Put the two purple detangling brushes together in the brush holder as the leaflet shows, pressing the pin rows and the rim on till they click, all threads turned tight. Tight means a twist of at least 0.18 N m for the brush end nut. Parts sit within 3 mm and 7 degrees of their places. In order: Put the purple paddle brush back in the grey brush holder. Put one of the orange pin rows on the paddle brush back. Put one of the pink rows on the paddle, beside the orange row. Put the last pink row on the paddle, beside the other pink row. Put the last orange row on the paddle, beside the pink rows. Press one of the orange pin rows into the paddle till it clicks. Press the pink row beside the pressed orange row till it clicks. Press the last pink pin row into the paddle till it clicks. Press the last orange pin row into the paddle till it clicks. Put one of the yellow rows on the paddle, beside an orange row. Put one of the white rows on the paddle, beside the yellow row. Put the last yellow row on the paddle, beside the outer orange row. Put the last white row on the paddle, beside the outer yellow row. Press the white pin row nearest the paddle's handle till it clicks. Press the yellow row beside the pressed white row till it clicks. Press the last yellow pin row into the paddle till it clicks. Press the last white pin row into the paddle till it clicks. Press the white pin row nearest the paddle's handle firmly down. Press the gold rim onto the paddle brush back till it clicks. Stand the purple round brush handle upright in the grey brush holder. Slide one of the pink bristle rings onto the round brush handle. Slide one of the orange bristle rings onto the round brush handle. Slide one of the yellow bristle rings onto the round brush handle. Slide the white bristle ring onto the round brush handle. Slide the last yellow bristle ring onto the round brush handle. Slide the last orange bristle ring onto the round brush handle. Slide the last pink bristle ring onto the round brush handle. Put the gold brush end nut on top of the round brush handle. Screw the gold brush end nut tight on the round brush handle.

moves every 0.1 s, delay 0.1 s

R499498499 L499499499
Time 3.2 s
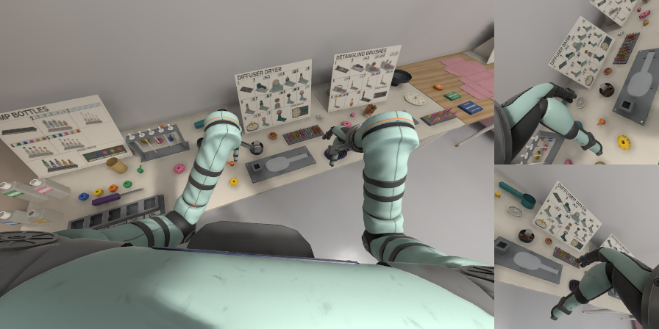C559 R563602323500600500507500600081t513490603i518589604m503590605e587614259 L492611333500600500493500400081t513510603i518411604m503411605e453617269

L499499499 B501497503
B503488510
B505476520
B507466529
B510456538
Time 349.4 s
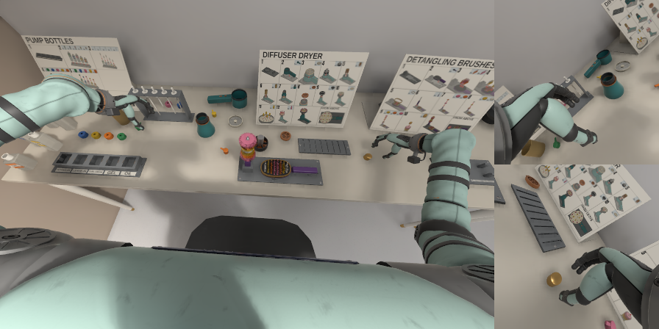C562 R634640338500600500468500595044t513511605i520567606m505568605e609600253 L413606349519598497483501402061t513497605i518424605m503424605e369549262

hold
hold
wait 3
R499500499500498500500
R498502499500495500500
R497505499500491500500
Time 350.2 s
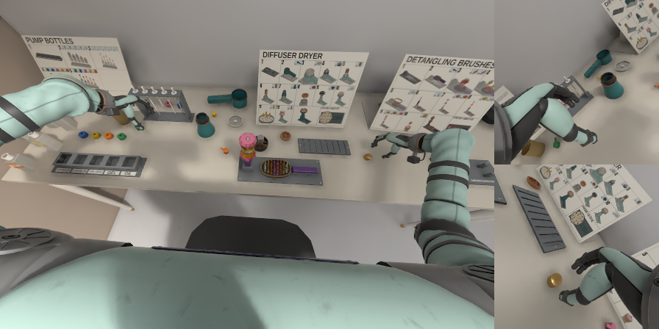C562 R633641338500600500465500594044t513511605i520567606m505568605e609600253 L413606349519598497483501402061t513497605i518424605m503424605e369549262

R495508499500488500500
R494509500500486500500
R495510500500485500500
R496510499500487500500
R496510499500490500500
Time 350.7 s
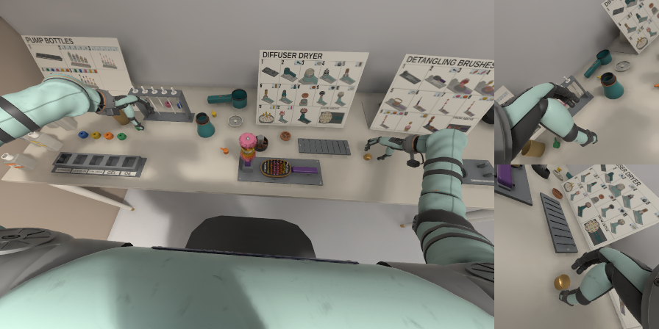C562 R631646338500600500444500583044t513511605i520567606m505568605e609598258 L413606349519598497483501402061t513497605i518424605m503424605e369549262

R497511499500494500500
R499511499
R499508500
R499504500
R500501499
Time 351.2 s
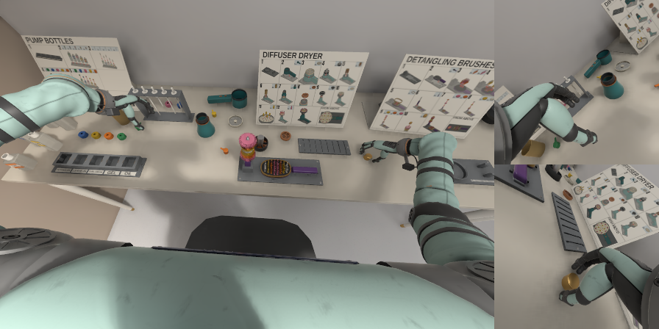C562 R630652338500600500438500578044t513511605i520567606m505568605e607597262 L413606349519598497483501402061t513497605i518424605m503424605e369549262

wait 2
R500499499t500503500i500497500m500497500
Rt500505500i500495500m500495500
Ri500495500m500495500
Rt500504500i500494500m500495500
Rt500504500i500494500m500495500
Rt500504500i500494500m500495500
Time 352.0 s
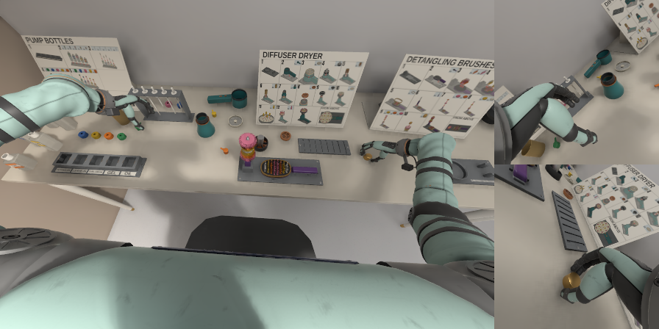C562 R630653338500600500438500578034t513516605i520562606m505562605e607597262 L413606349519598497483501402061t513497605i518424605m503424605e369549262

Rt500504500i500493500m500495500
Rt500504500i500493500m500495500
Rt500505500i500493500m500495500
Rt500502500m500495500
Ri500497499m500499499
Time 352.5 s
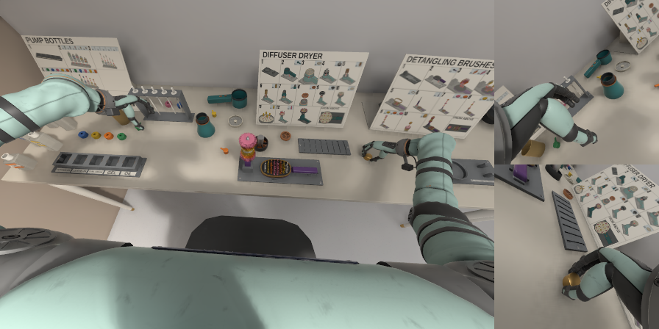C562 R630653338500600500438500578021t513520605i520553606m505555606e607597262 L413606349519598497483501402061t513497605i518424605m503424605e369549262

Rt501510498i499494498m500496498
Rt501519495i498492497m500494497
Rt502523492i498490496m499491496
Rt502521493
Rt502521493i498488496m499489496
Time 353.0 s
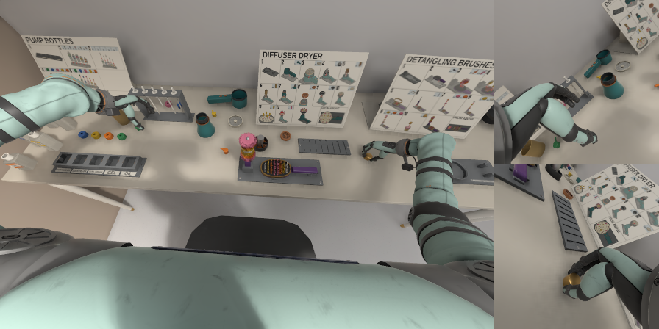C562 R630653338500600500438500578017t513522605i520551606m505554605e607597262 L413606349519598497483501402061t513497605i518424605m503424605e369549262

hold
hold
hold
R500494499
R500488499
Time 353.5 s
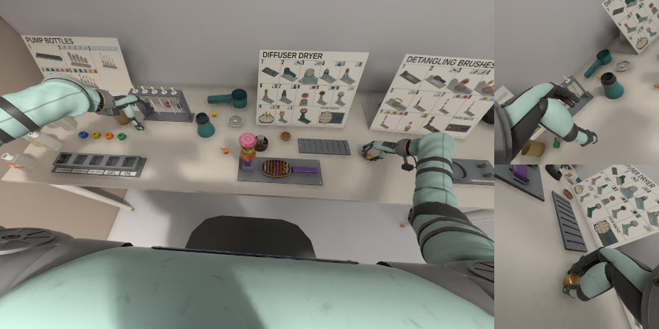C562 R630653338500600500438500578017t513523604i521550606m505554605e607597262 L413606349519598497483501402061t513497605i518424605m503424605e369549262

R500482499
R500478499500499500500
R500481499
R500486499500500500500
R500492499
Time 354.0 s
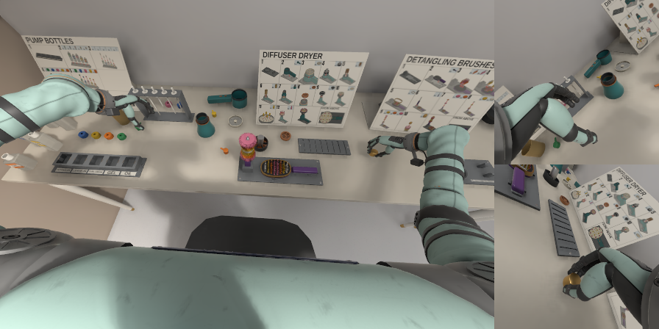C562 R630644338500600500437500578017t513523604i521550606m505554605e609596260 L413606349519598497483501402061t513497605i518424605m503424605e369549262

hold
hold
R500498499 L500498499
R500494499e499496501 L500494499e500498500
R500487499e501487500 L500487498e501492500
R499481499e502478499 L500481498e501486499
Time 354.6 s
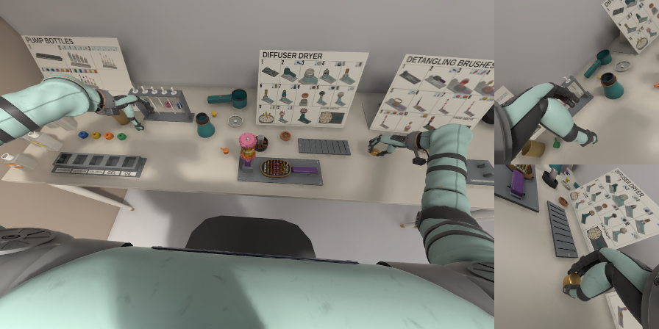C562 R630642338500600500437500578017t513523604i521550606m505554605e610596260 L413606349519598497483501402061t513497605i518424605m503424605e369549262

R500476498e502474499 L500476498e501482499
R500473499e502473499 L500473499e501481500
R500476499e501475500 L500477499e501483500
R500480499e500477501 L500480499e501484500
R500480500e500477501 L500480500e501484500
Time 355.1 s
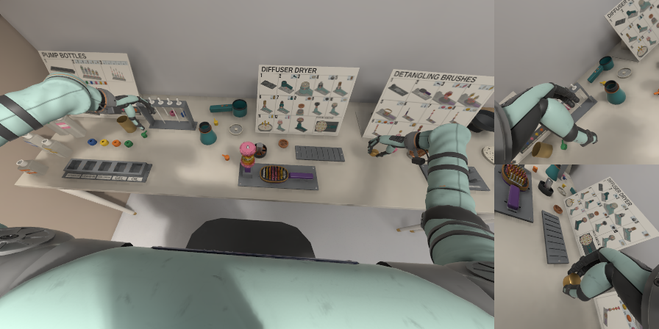C561 R630641342500600500437500578017t513523604i521550606m505554605e611594263 L414604352519598497483501402061t513497605i518424605m503424605e369550265

R500481499e499478501 L500482500e501485500
R500481499e499478501 L500482499e501484500
R499481499e499478501 L500481498e501484499
R500481499e499478501 L500481498e501484500
R500481499e499478501 L500481499e501483500
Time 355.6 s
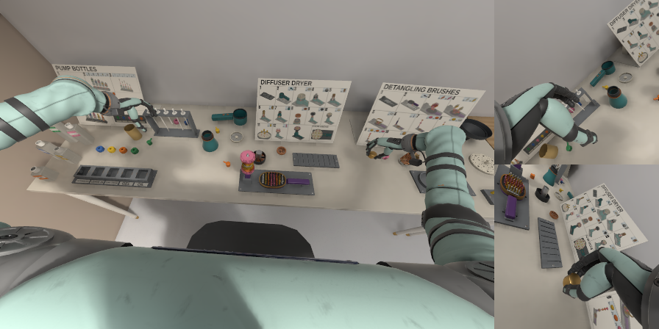C559 R630642345500600500437500578017t513523604i521550606m505554605e612593265 L414605355519598497483501402061t513497605i518424605m503424605e370552267

R500480499e499479501 L500481499e501483501
R500481499e499479501 L500481499e501484500
R499484499e498479502 L500484499e501485501
R499489499e498482503 L499489499e501488501
Re499490502
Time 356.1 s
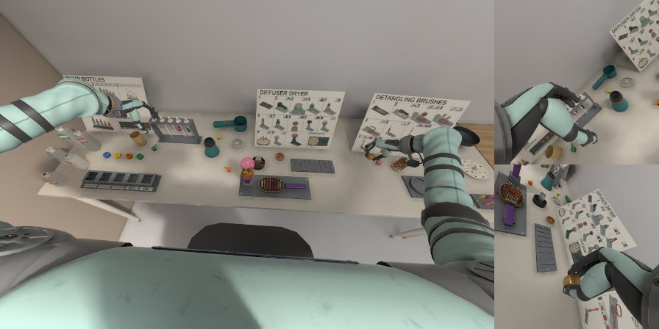C559 R631643346500600500437500578017t513523604i521550606m505554605e611592268 L414607357519598497483501402061t513497605i518424605m503424605e370553269

R500499498 L500499499
hold
hold
hold
R500497499
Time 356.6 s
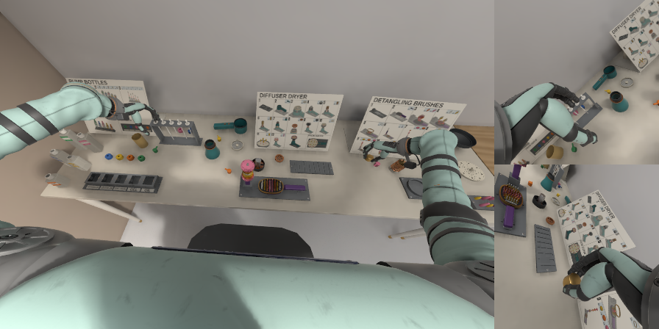C559 R630645346500600500437500578017t513523604i521550606m505554605e611592268 L414608357519598497483501402061t513497605i518424605m503424605e371554269

Re507493498
Re514487495
R500498499e515484496
Re514483497
Re512482499
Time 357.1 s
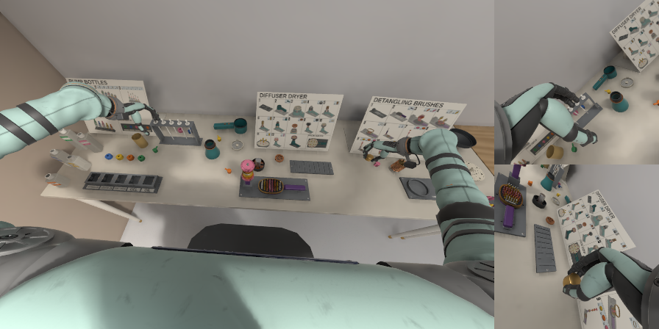C559 R630645347501600500437501578017t513523604i521550606m505554605e618586266 L414608357519598497483501402061t513497605i518424605m503424605e371554269

Re511482500
Re510482502
Re508483503
Rt503521493i497488495e506484504
hold
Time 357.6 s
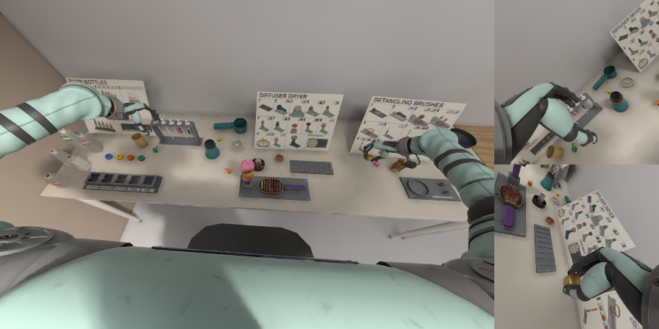C559 R630645347500600500437501578017t513523604i520550606m505554605e622578266 L414608357519598497483501402061t513497605i518424605m503424605e371554269

R500498498
hold
hold
R492497498500497500500
R483495498500494500500
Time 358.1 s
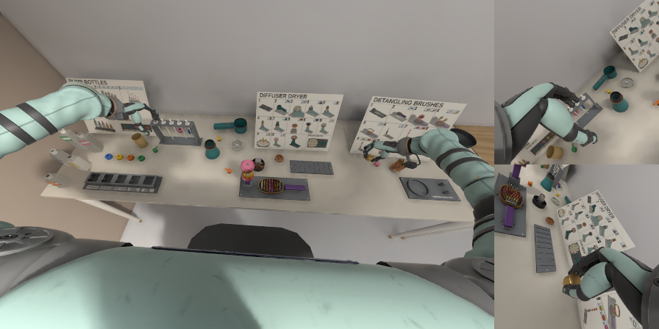C559 R630645346500600500437500578017t513522605i519551606m504553605e623576266 L414608357519598497483501402061t513497605i518424605m503424605e370554269

R472492496500489500500
R462490495500485500500e504494497
R455489494500483501500e503494500
R452488494500482501500
R452488494500481501500
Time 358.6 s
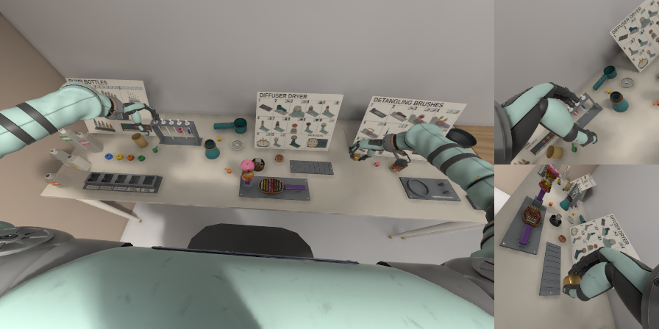C559 R611641344500600500420500559017t513522605i519551606m504553605e625574265 L414608357519598497483501402061t513497605i518424605m503424605e371554269

R451488495500481501500
R451488495500481501500
R451488494500481500500t501521493m501490496
R451488494500481500500
R452489494499481501500
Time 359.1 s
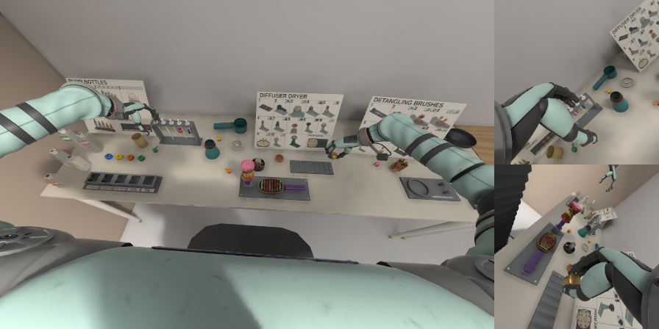C559 R584635342501600501404501527017t513522605i519551606m505553605e623573268 L414608357519598497483501402061t513497605i518424605m503424605e371554269

R452488495499481501500e486499522
R452488495500481500500
R452488494500481500500
R452489494500482501500
R453489494500482501500
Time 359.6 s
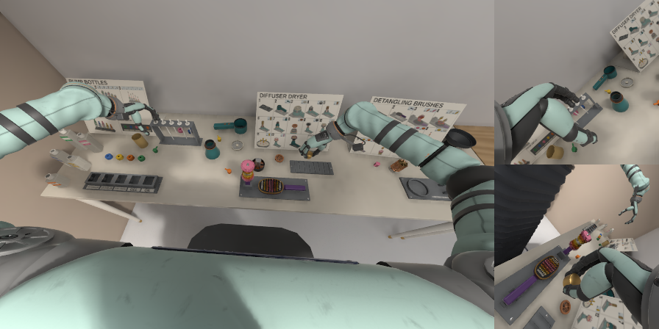C559 R558630339500600500400500491017t512522605i519550605m506553605e615574280 L414608357519598497483501402061t513497605i518424605m503424605e371554269

R453489494500481500500
R452491494500481500500
R452494494500482501500
R453496494500482501500
R453498494500482500500
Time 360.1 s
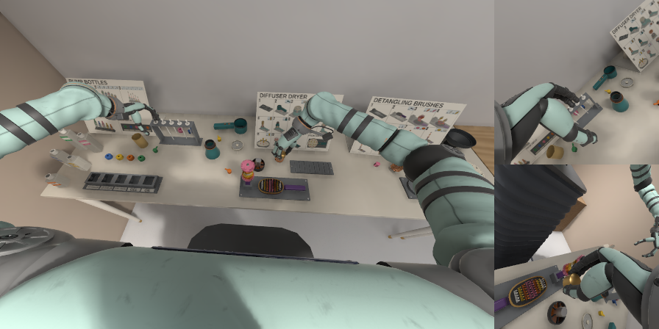C559 R531626337500600500410500457017t512522605i519550605m506553605e600575293 L414608357519598497483501402061t513497605i518424605m503424605e371554269

R454498494500482500500
R455498494500482500500
R458500494500483500500
R465502495501486501500t503522493i499489496
R477502496501491501500
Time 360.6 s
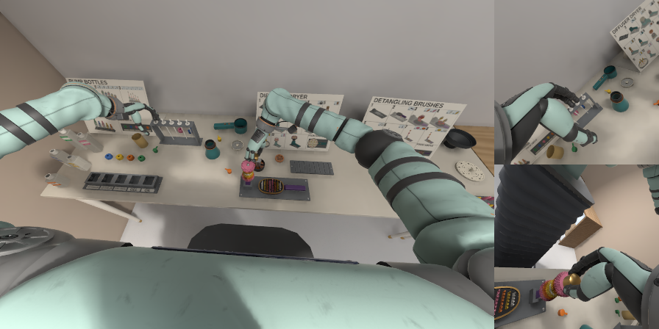C559 R506627334500600499429499429017t512522605i520550605m506553605e576575304 L414608357519598497483501402061t513497605i518424605m503424605e371554269

R488502497501495500500
hold
R501500499
hold
hold
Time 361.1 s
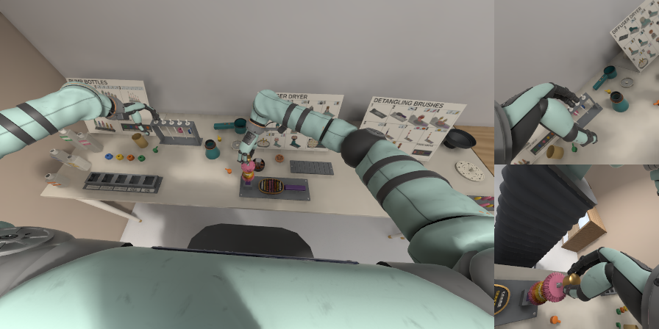C559 R501628334500600500434500425017t512522605i521550605m506554605e568576305 L414608357519598497483501402061t513497605i518424605m503424605e371554269

Rt504522492
hold
R501498498
hold
hold
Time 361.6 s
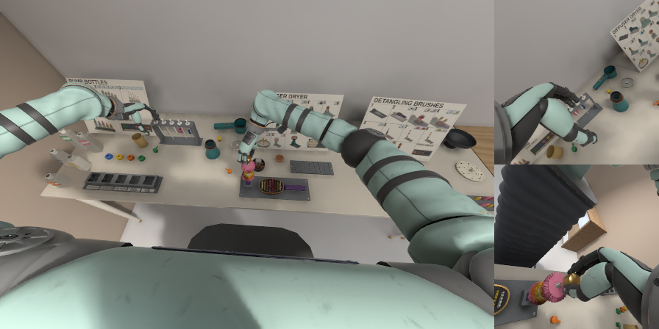C559 R501628333500600500434500425017t513522604i521550605m506554605e568576305 L414608357519598497483501402061t513497605i518424605m503424605e371554269

hold
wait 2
R502501498
R503504498
R503507498499500500500
R503509497
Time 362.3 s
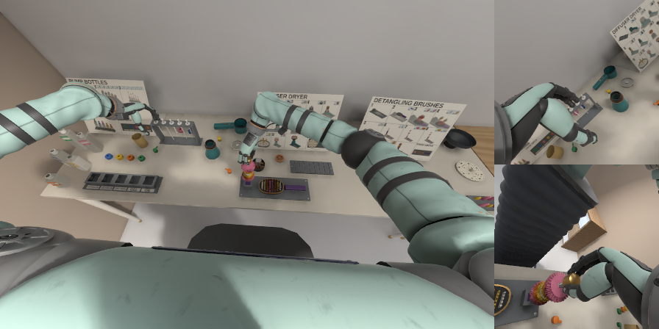C559 R502630333500600500434500425017t513522604i521550605m506554605e568576305 L414608357519598497483501402061t513497605i518424605m503424605e371554269

R502509498
R501508499
R501505498
R501502498
R501500499
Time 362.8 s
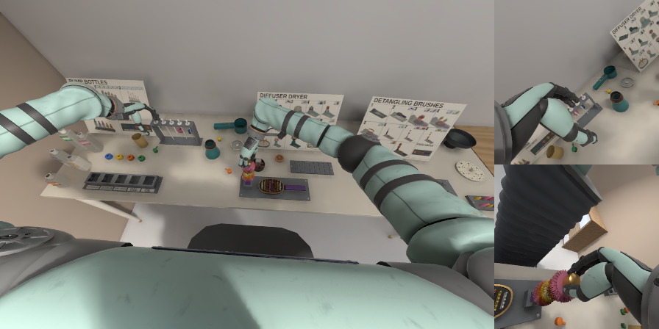C559 R502635333500600499434499425017t513522604i521550605m506554605e567579304 L414608357519598497483501402061t513497605i518424605m503424605e371554269

hold
Rt504522493i497489496m498489495
hold
R501499499500504501500
R501499499501521500500
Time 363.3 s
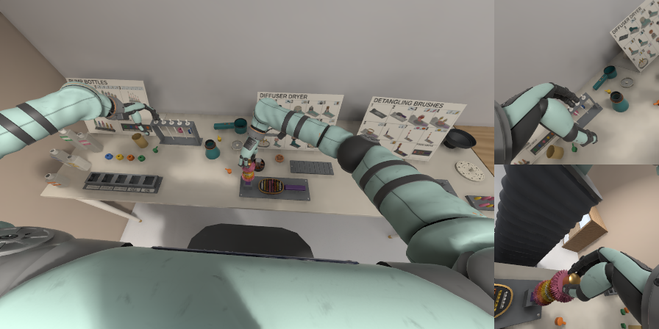C559 R502635333500600499434499425017t514522604i521550606m505553605e567579304 L414608357519598497483501402061t513497605i518424605m503424605e371554269

R501499499501540500500
R502499498500548500500e542507486
R503499498500550501500
R502499499500551501500
R501499499500550501500e522506487
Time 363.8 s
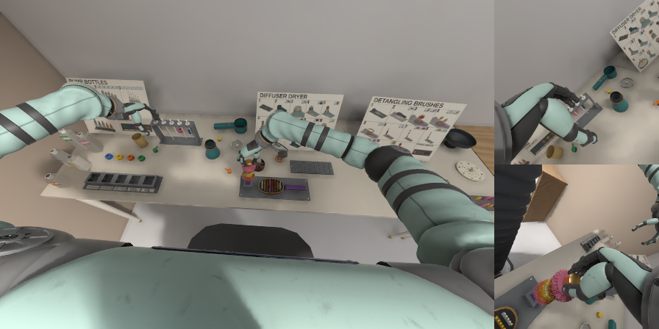C559 R502635333500600499400500504017t515522605i520550606m504553605e587582297 L414608357519598497483501402061t513497605i518424605m503424605e371554269

R500499498501550501500t501522493m500491496
R500499498501550500500
R500499498501550500500
R501499499501551501500e479535481
R501499499501551500500
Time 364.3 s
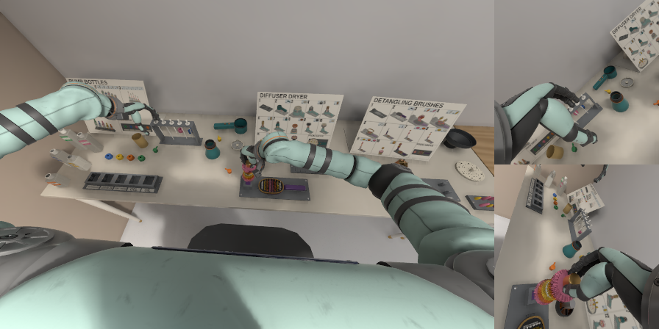C559 R502635333500600500437500577017t513522605i520550606m504553605e588590291 L414608357519598497483501402061t513497605i518424605m503424605e371554269

R501499499501551499500
R500499499501551499500
R500499499501551499500
R501499498501551499500
R501499497501547498500e441509480
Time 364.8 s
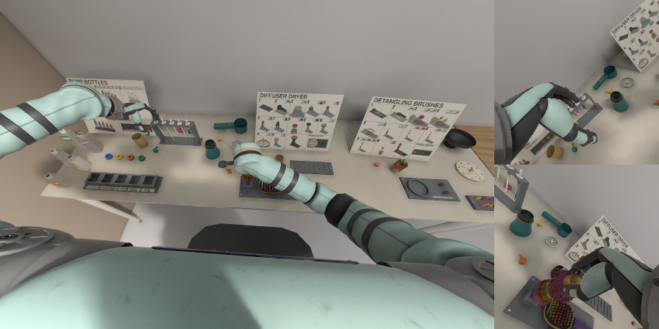C559 R502635333499600500527500596017t513522605i520550606m505553605e564609279 L414608357519598497483501402061t513497605i518424605m503424605e371554269

R501499497501529498500
hold
hold
hold
hold
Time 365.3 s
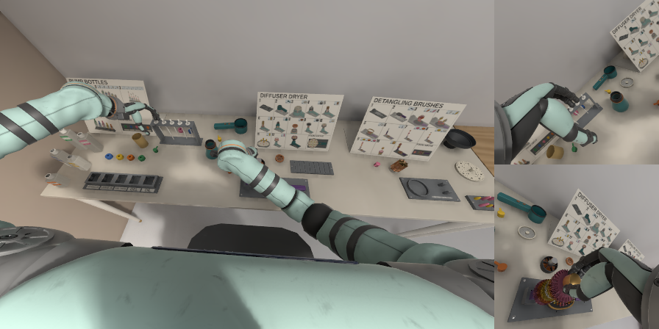C559 R502635333500600501559499581017t513522605i520550606m505553605e549611273 L415608357519598497483501402061t513497605i518424605m503424605e371554269

hold
Rt501516495i498492497m500493497
Rt500505499i499498499m500498499
Rt500499500i500501500m500501500
Rt500499500i500501500m500501500
Rt500498500i500502500m500502500
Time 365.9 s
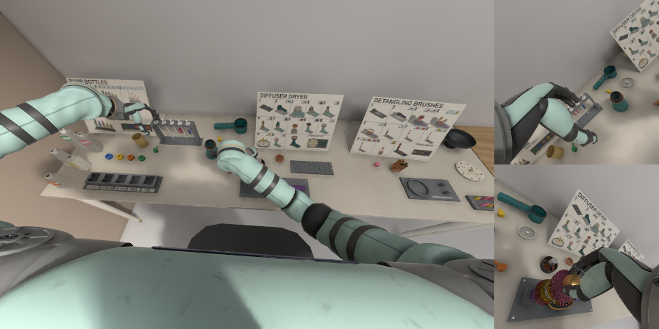C559 R502635333501600501559499581020t513521605i520552606m505555605e549611273 L414608357519598497483501402061t513497605i518424605m503424605e371554269

Rt500498500i500502500m500502500
Rt500495500i500508500m500506500
Ri500509500m500506500
Rt500498500
Rm501502500
R501498499500495500500t500501500i500501500e510496509
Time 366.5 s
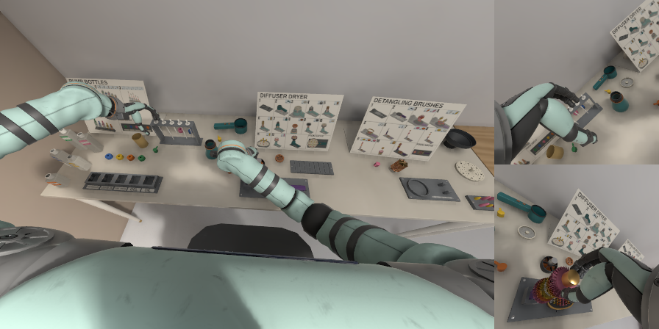C559 R502635333501600501559499581033t513516605i520561606m505561605e548611273 L414608357519598497483501402061t513497605i518424605m503424605e371554269

R500498500500475500500e542486529
R501499500500455501500
R504499499499447501500e567469533
R503498499499445500500
R501498499499444501500
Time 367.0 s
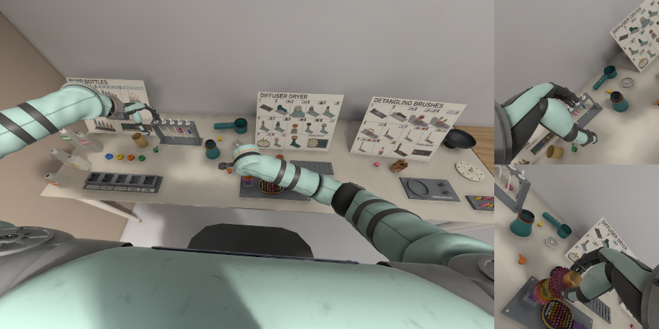C559 R502635333501600502506498600033t513517605i520562606m506562605e572602286 L415608357519598497483501402061t513497605i518424605m503424605e371554269

R500498498498444501500
R500498498499444501500
R501498499499445501500
R502497501499446502500
R502497502499447502500e493476516
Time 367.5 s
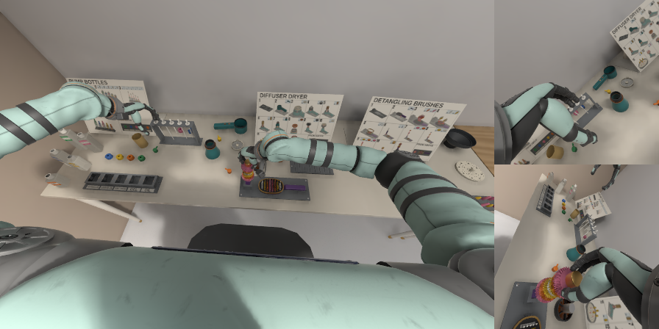C559 R502636333502600501416501554033t513517605i520562606m506562605e590581296 L414608357519598497483501402061t513497605i518424605m503424605e371554269

R501497502499447501500
R500497500499446501500
R499497499499445502500
R499497498499448501500
R499497498499467501500
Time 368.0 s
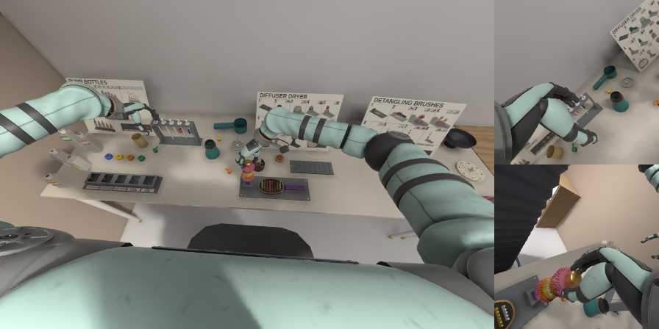C559 R502635333500600500410500457033t513517605i520562606m506562605e578576303 L414608357519598497483501402061t513497605i518424605m503424605e371554269

hold
hold
hold
hold
hold
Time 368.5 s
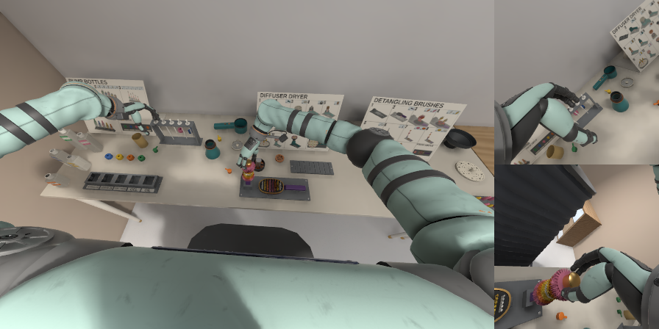C559 R502635333499600499426499433033t513517605i520562606m506562605e571575305 L414608357519598497483501402061t513497605i518424605m503424605e371554269

Rt500506500i500494500m500495500
hold
Ri500493500m500495500
Rt500505500i500493500m500495500
Rt500500499i500493500m500495500
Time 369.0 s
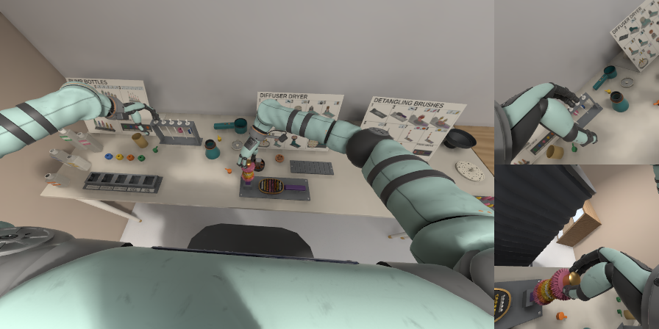C559 R502635333499600499426499433023t513522605i520556606m506558605e571575305 L414608357519598497483501402061t513497605i518424605m503424605e371554269

Rt500504499i499497499m500498499
Rt501512497i499495498m500496498
Rt502521494i498493497m499494497
R501498499500512500500t502522493i498491497m499492497
R501499499501533499500t502521493i498490496m499490496
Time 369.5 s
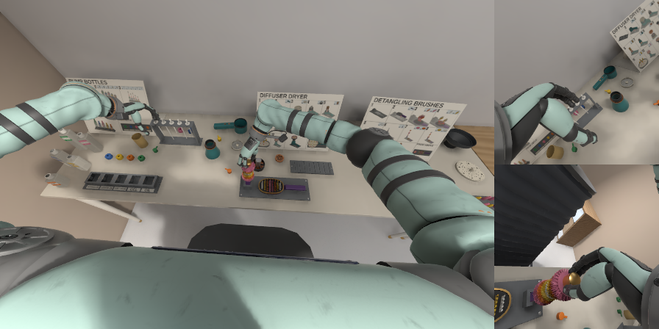C559 R502635333499600499426499433019t513523604i520553606m505556605e571575305 L414608357519598497483501402061t513497605i518424605m503424605e371554269

R502499499501548499500
R503499499500553500500
R503499499501553501500i499490497
R501499498501551501500
R499499497500550501500
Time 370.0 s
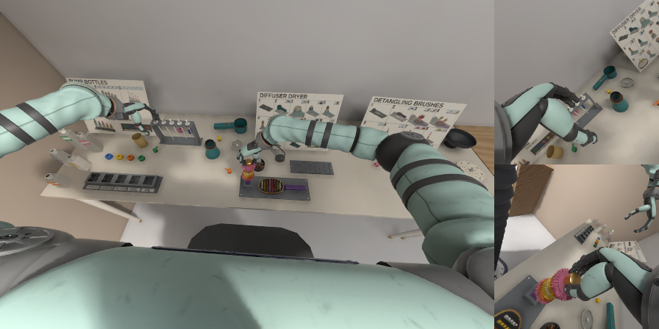C559 R502635334501600500402501520018t512524604i520552605m505555605e589573301 L414608357519598497483501402061t513497605i518424605m503424605e371554269

R499499498500551501500
R500498499501553501500e489539483
R501498500502555500500
R501498499502555500500
R501498499502554499500
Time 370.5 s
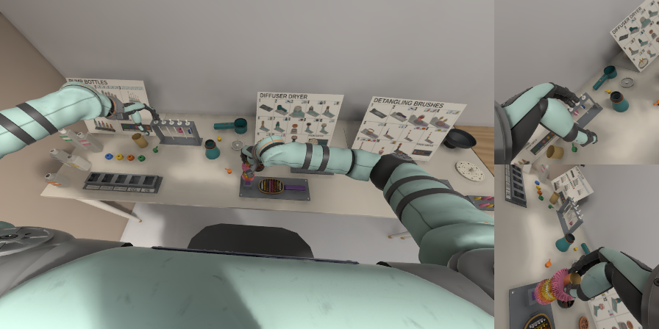C559 R502635333499600499454500589017t512524604i521552605m505555605e586587294 L414608357519598497483501402061t513497605i518424605m503424605e371554269

R501498499501554499500
R500498499501553499500
R500498498501543498500e445526475
R501499498501522498500
hold
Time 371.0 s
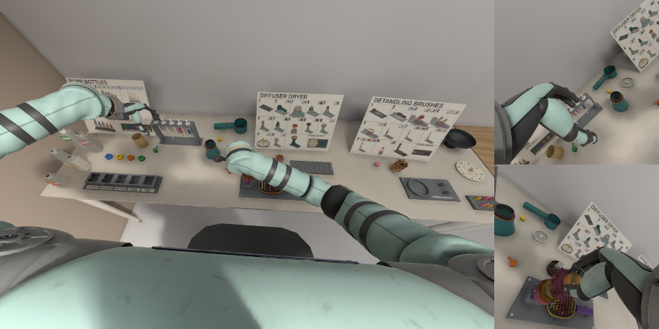C559 R502635333499600500546500589017t512524604i521552605m505555605e559606282 L414608357519598497483501402061t513497605i518424605m503424605e371554269

R502498499
hold
hold
Rt502514496i498494498m500493498
Rt500503500i500499500m500498500
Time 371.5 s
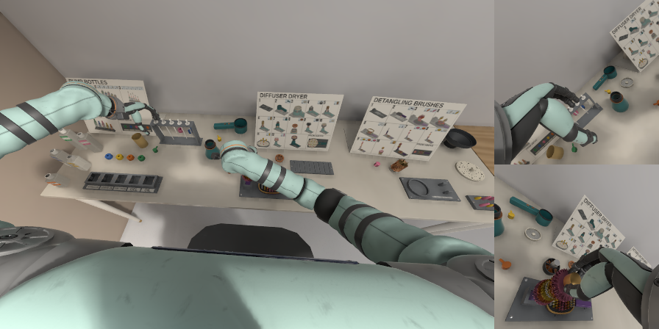C559 R502635333500600501550499586017t512524604i521552605m505556605e557607281 L414608357519598497483501402061t513497605i518424605m503424605e371554269

Rt500499500i500501500m500501500
Rt500499500i500501500m500501500
Rt500499500i500502500m500502500
Rt500498500i500502500m500502500
Rt500495500i500508500m500506500
Rm500505500
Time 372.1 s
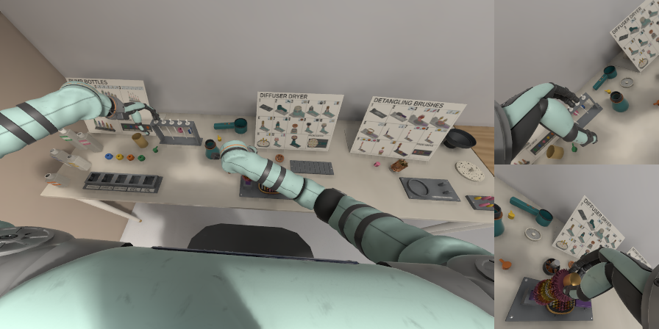C559 R502635333500600501550499586023t512521605i521555605m505558606e557607282 L414608357519598497483501402061t513497605i518424605m503424605e371554269

Rt501497500m501502500
hold
R501498499500494500500i499500500
R501498499500474500500
R501499499500455500500
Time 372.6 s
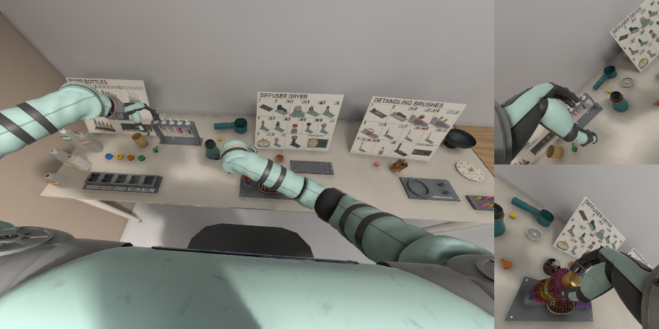C559 R502635333501600501547499588032t513517605i520562605m506562605e558606282 L414608357519598497483501402061t513497605i518424605m503424605e371554269

R503499499499448501500
R503498499499447501500e551459521
R502498499499446501500
R501498499499446501500
R500498498499446501500
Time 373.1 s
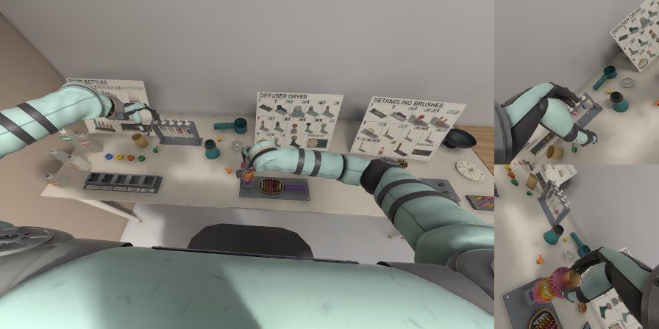C559 R502636333501600501456500590032t513517605i520561605m506562605e584587295 L414608357519598497483501402061t513497605i518424605m503424605e371554269

R501498498499447501500
R502497500499450501500
R502497502499452501500
R501497502499450501500
R499497500499448502500
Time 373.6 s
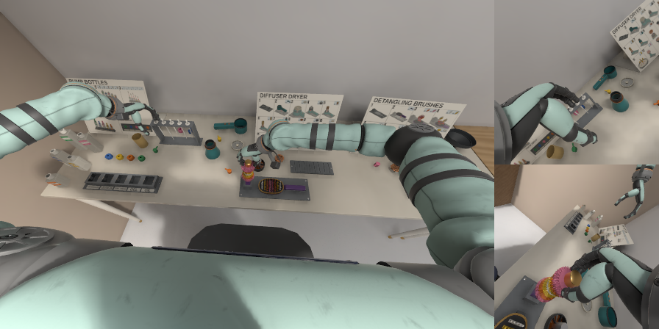C559 R502636333501600500401501514032t513517605i520561605m506562605e588569303 L414608357519598497483501402061t513497605i518424605m503424605e371554269

R499497498499446502500
R500497498499450501500
R500498498499469500500
R500498498499488500500
hold
